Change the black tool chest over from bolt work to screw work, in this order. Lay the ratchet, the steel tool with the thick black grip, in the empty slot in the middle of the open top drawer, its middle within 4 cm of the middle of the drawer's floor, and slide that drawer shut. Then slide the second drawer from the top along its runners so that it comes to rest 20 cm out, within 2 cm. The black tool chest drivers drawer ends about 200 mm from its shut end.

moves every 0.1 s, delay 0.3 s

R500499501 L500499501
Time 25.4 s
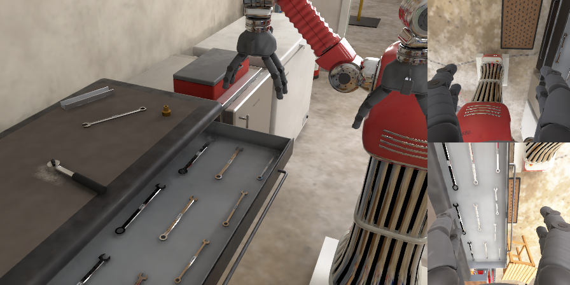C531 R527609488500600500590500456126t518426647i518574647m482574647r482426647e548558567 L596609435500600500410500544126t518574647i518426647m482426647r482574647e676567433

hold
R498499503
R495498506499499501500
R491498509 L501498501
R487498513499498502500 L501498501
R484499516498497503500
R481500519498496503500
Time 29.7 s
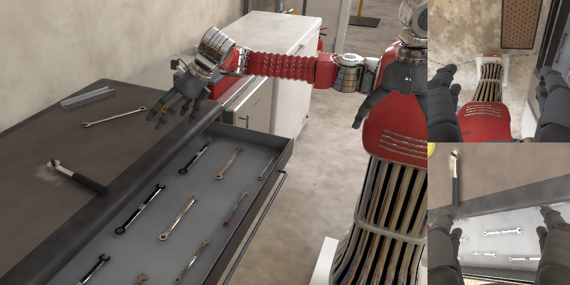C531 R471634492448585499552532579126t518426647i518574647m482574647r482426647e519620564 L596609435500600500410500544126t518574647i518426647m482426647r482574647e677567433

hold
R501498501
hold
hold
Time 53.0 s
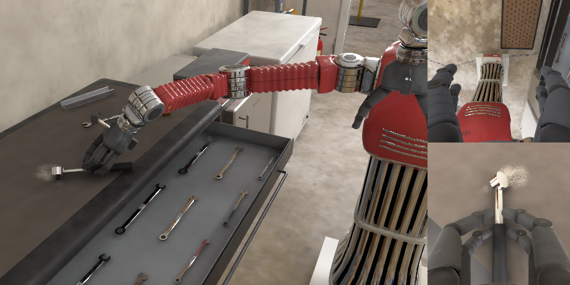C531 R417661474432572487480500598013t518484645i518513644m482518646r482483646e517626538 L596609435500600500410500544126t518574647i518426647m482426647r482574647e677566433

Rt500505498i500492496m500476489r500524489
Rt500498500i500502501m500485494r500515494
Rt500491503i500511505m500495499r500504499
Rt500491503i500513505m500496499r500503499
Rt500497501i500505502m500491497r500508497
Rt500510495i500487493m500477490r500522490
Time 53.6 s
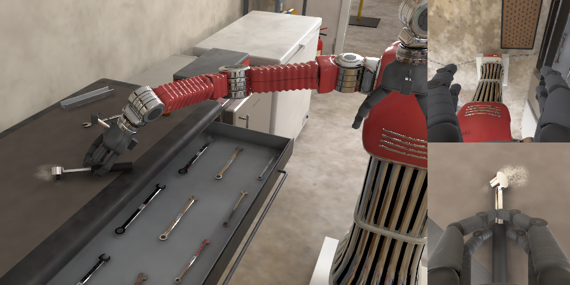C531 R417661474432572487480500598000t518492642i518504641m482517646r482484646e517626538 L596609435500600500410500544126t518574647i518426647m482426647r482574647e677566433

Rt500521489i500471483m500465481r500535481
Rt500521489i500472482m500463478r500537478
Rt500512494i500483490m500466481r500534481
Rt500505498i500492496m500475488r500525488
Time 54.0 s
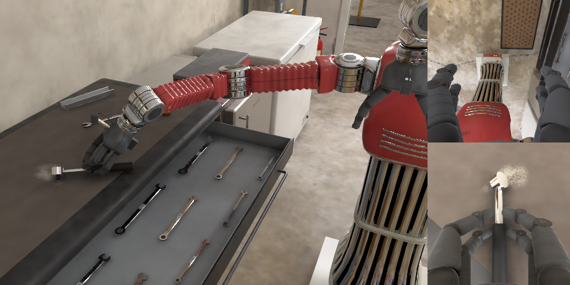C531 R417661474432572487480500598000t518490642i518506641m482517646r482483646e517626538 L596609435500600500410500544126t518574647i518426647m482426647r482574647e677566433

Rt500498501i500501501m500484494r500516494
Rt500491503i500511504m500494498r500506498
Rt500490503i500513505m500497499r500503499
Rt500496501i500505502m500491497r500509497
Rt500511496i500486494m500476490r500523490
Rt500522489i500470483m500464480r500535480
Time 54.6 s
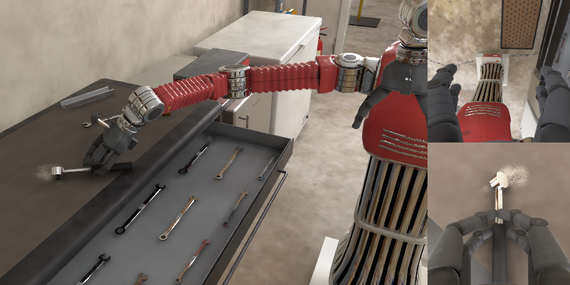C531 R417661474432572487480500598004t518488643i518508642m482518646r482483646e517626538 L596609435500600500410500544126t518574647i518426647m482426647r482574647e677566433

Rt500521489i500472482m500462478r500537478
Rt500512494i500483490m500466482r500534482
Rt500505497i500493496m500475488r500525488
Rt500498501i500502501m500484494r500516494
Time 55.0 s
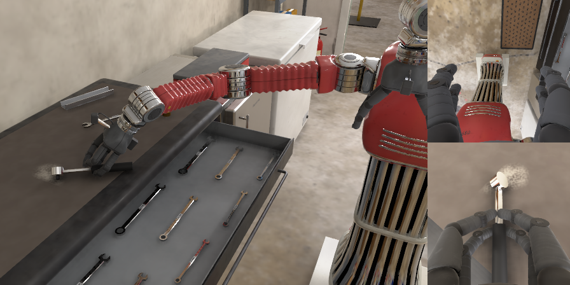C531 R416661474432572487480500598000t518493641i518503640m482517646r482484646e517626538 L596609435500600500410500544126t518574647i518426647m482426647r482574647e677566433

Rt500491503i500511504m500494498r500506498
Rt500490504i500513505m500497499r500503499
Rt500497502i500505503m500490497r500509497
Rt500512495i500486493m500476489r500524489
Rt500523488i500470482m500463479r500536479
Rt500521489i500472482m500463478r500537478
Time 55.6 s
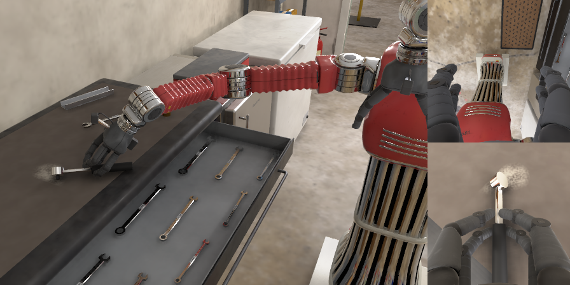C531 R417661474432572487480500598009t518485644i518510643m482518646r482483646e517626538 L596609435500600500410500544126t518574647i518426647m482426647r482574647e677566433

Rt500511494i500484491m500467482r500533482
Rt500504498i500493497m500475489r500524489
Rt500497501i500502502m500485495r500515495
Rt500491504i500511505m500495499r500505499
Rt500490503i500513505m500497499r500503499
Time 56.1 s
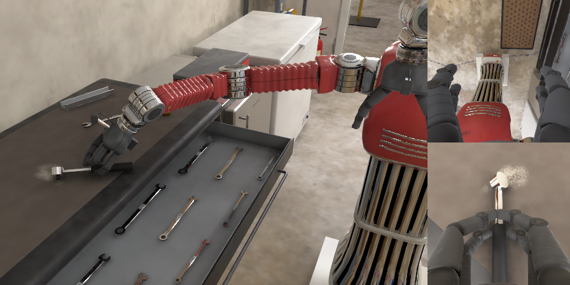C531 R416661474432572487480500598000t518493641i518503640m482517646r482484646e517626538 L596609435500600500410500544126t518574647i518426647m482426647r482574647e677566433

Rt500497501i500505502m500491497r500509497
Rt500511495i500486493m500477490r500523490
Rt500522489i500471483m500464480r500535480
Rt500521489i500472483m500462478r500537478
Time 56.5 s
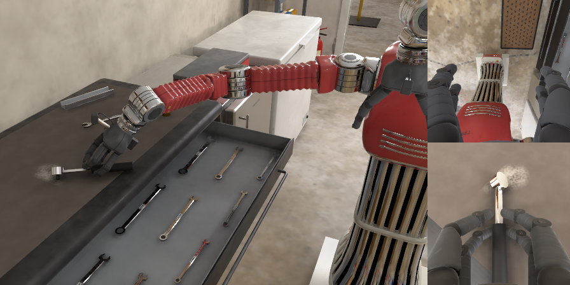C531 R417661474432572487480500598013t518484645i518513644m482518646r482483646e517626538 L596609435500600500410500544126t518574647i518426647m482426647r482574647e677566433

Rt500512494i500483490m500466481r500533481
Rt500505497i500493496m500475488r500525488
R501497500t500498501i500502501m500484494r500516494
R501492501t500491503i500511505m500494498r500506498
R501487501499501499500t500490504i500513506m500497499r500503499
R503480502t500494502i500509504m500495498r500505498
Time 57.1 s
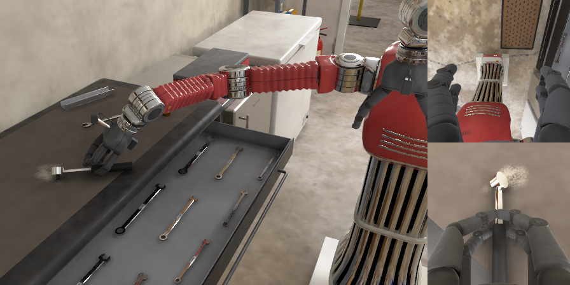C531 R417661474432572487480500598000t518492641i518503640m482517646r482484646e517626538 L596609435500600500410500544126t518574647i518426647m482426647r482574647e677566433

R506476501t500508497i500490495m500480492r500520492
R509471503t500521490i500473484m500467482r500533482
R511470503t500523488i500469481m500462478r500537478
R511471503t500514492i500480488m500464479r500536479
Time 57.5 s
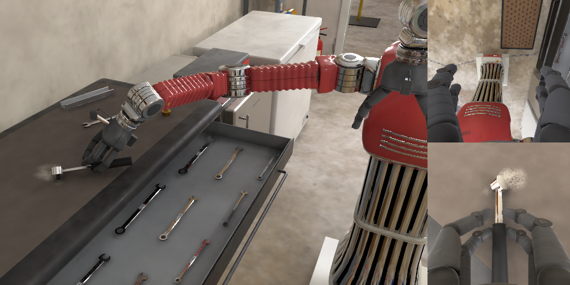C531 R417657474432572487481500598015t518483645i518514645m482518646r482482646e517625538 L596609435500600500410500544126t518574647i518426647m482426647r482574647e677566433

R510477503t500507497i500490495m500472486r500528486
R506486502t500501500i500499500m500481492r500519492
Rt500493503i500508504m500491497r500509497
Rt500490503i500513505m500497499r500503499
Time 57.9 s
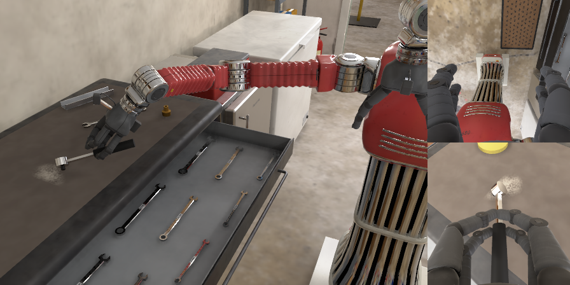C531 R421645475432572487481501598000t518493641i518503639m482517646r482484646e517621541 L596609435500600500410500544126t518574647i518426647m482426647r482574647e677566433

Rt500492502i500511504m500495498r500505498
Rt500505498i500494497m500482493r500518493
Rt500518492i500476487m500469484r500531484
Rt500523488i500469481m500462478r500537478
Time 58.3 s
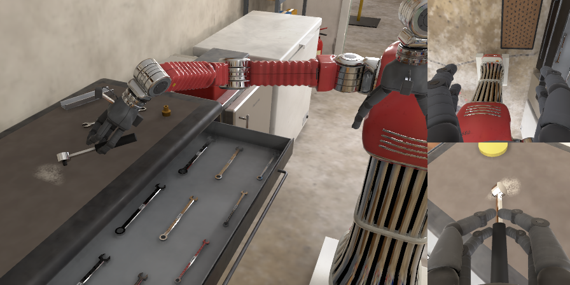C531 R422643476432572487481501598010t518485644i518511644m482518646r482483646e516621541 L596609435500600500410500544126t518574647i518426647m482426647r482574647e677566433

Rt500515492i500479487m500464479r500536479
Rt500507496i500490495m500472486r500528486
Rt500501500i500499500m500481492r500519492
Rt500494502i500509504m500491497r500509497
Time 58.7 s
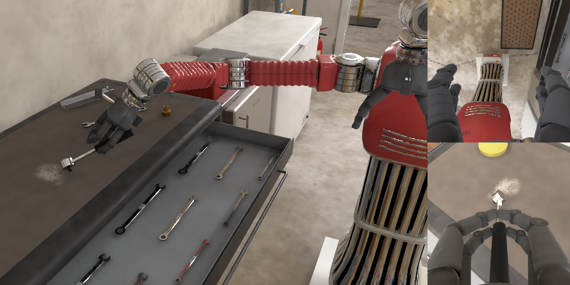C531 R422643476432572487481500598000t518492641i518503639m482517646r482484646e516621541 L596609435500600500410500544126t518574647i518426647m482426647r482574647e677566433

Rt500490504i500514506m500497499r500503499
Rt500492503i500511505m500495499r500505499
Rt500506498i500492497m500481492r500519492
Rt500519491i500474486m500467483r500533483
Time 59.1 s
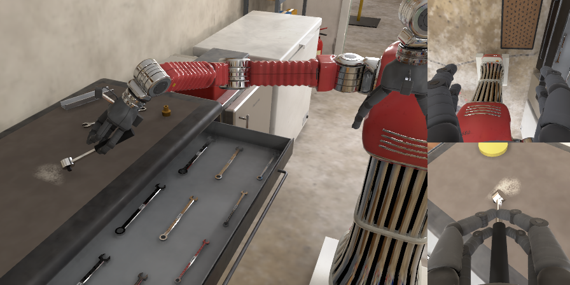C531 R422644476432572487481500598001t518489643i518506641m482517646r482483646e516621541 L596609435500600500410500544126t518574647i518426647m482426647r482574647e677566433

Rt500523488i500468481m500462478r500538478
Rt500514492i500480487m500464479r500536479
Rt500507496i500490494m500473486r500527486
Rt500499500i500499500m500482492r500518492
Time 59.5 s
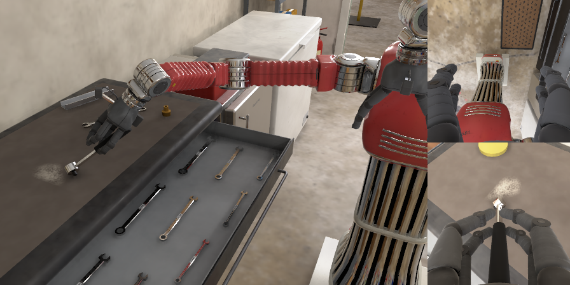C531 R422644475432572487481500598000t518492641i518503640m482517646r482484646e516621541 L596609435500600500410500544126t518574647i518426647m482426647r482574647e677566433

Rt500493503i500509504m500492497r500508497
Rt500490504i500514505m500497499r500503499
Rt500493503i500511504m500495498r500505498
Rt500506497i500492496m500481492r500519492
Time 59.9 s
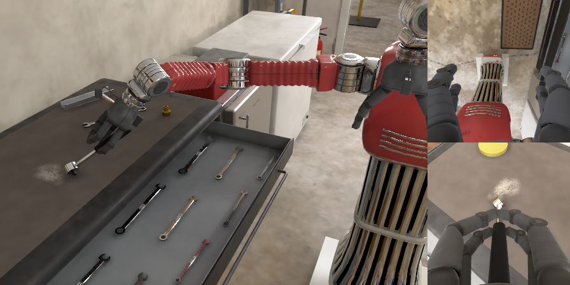C531 R422644475432572487481500598000t518492642i518503640m482517646r482484646e516621541 L596609435500600500410500544126t518574647i518426647m482426647r482574647e677566433

Rt500519490i500474486m500468483r500532483
Rt500523488i500469481m500462478r500538478
Rt500515492i500479487r500537478
R505497500501498501500t500508496i500489494m500471485r500529485
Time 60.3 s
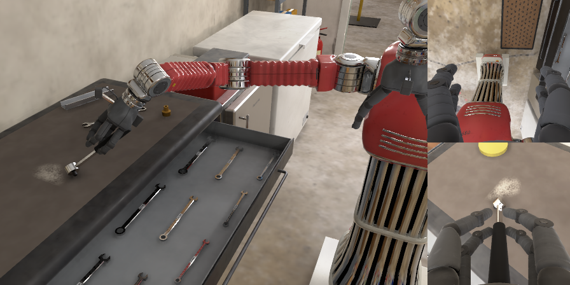C531 R422644476432572487481500598005t518488643i518509643m482517646r482483646e516621541 L596609435500600500410500544126t518574647i518426647m482426647r482574647e677566433

R512496499501494501500t500501500i500498500m500480492r500520492
R522494498502490502500t500494503i500508504m500490497r500510497
R529493498503486502500t500490504i500514505m500497499r500503499
R535493496504483502500
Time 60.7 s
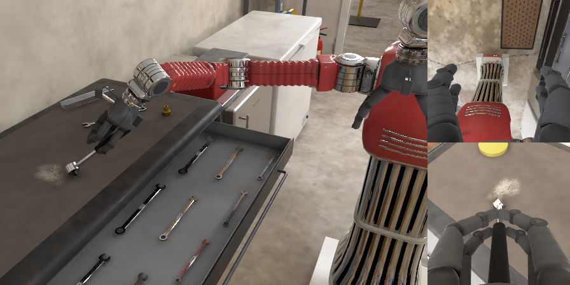C531 R423643475432572486479499598000t518492641i518503640m482517646r482484646e516621544 L596609435500600500410500544126t518574647i518426647m482426647r482574647e677566433

R538493495504482502500t500504498i500495498m500483493r500517493
R540494494504481503500t500517492i500477488m500470485r500530484
R540494495504481503500t500523487i500468481m500463478r500538477
R539496495504481503500t500517491i500477485
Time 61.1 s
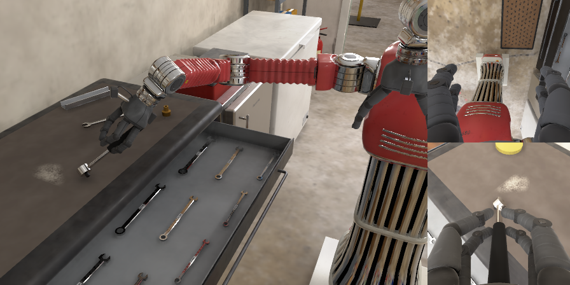C531 R433642474433571477463495593014t518484645i518514644m482518646r482482647e517622553 L596609435500600500410500544126t518574647i518426647m482426647r482574647e676566433

R540498495503480503500t500508496i500489494m500472485r500529485
R539500495503480503500t500501500i500498500m500481492r500520492
R539501495503481504500t500494503i500507504m500491497r500510497
R539505494503481504500t500490504i500513506m500497500r500504499
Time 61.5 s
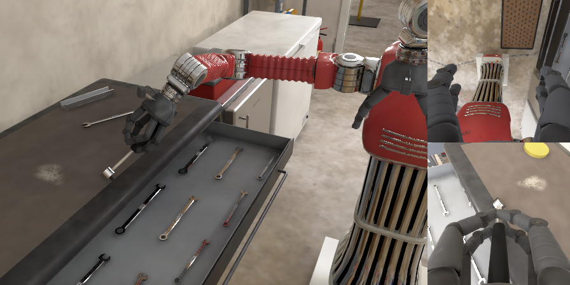C531 R449641471438569464440487579000t518493641i518503639m482516646r482484646e519622564 L596609435500600500410500544126t518574647i518426647m482426647r482574647e676566433

R539509495502481504500m500497499
R532520497502483503500t500504498i500495497m500483493r500518492
R522532499502486502500t500517492i500477487m500470485r500530485
R510542501501491501500t500523488i500469481m500463479r500538478
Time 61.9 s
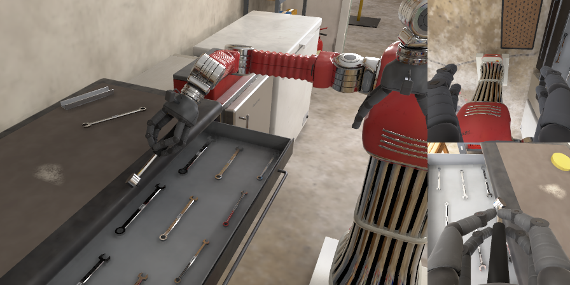C531 R467643467446568450420479557009t518486644i518511644m482518647r482482647e522621575 L596609435500600500410500544126t518574647i518426647m482426647r482574647e676566433

R500545503t500516491i500478486m500464478
R495545504t500508496i500489494m500472486r500529485
R494544505t500501500i500498500m500481492r500520492
R493542505t500494503i500508504m500491497r500510497
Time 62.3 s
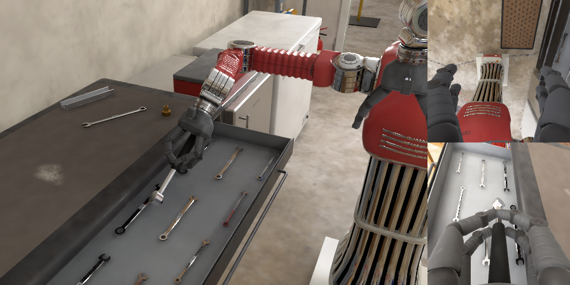C531 R475658467453567442413476542000t518493641i518503639m482516646r482483646e524621580 L596609435500600500410500544126t518574647i518426647m482426647r482574647e677566433

R492538506t500490504i500514506m500498499r500504499
R491531506i500512505m500497499
R490523506t500504498i500495498m500484494r500517493
R491518505t500517492i500478488m500472486r500529485
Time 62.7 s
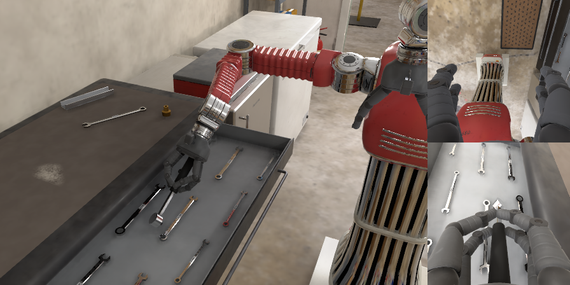C531 R472677468454567442413476542001t518489643i518506642m482517646r482482647e524622579 L596609435500600500410500544126t518574647i518426647m482426647r482574647e677566433

R492517505t500524487i500468480m500467480r500533480
R495515504t500517491i500477486m500476485r500523486
R497513503t500489505i500515507m500512505r500487505
R500513502t500484505i500520507m500516505r500483506
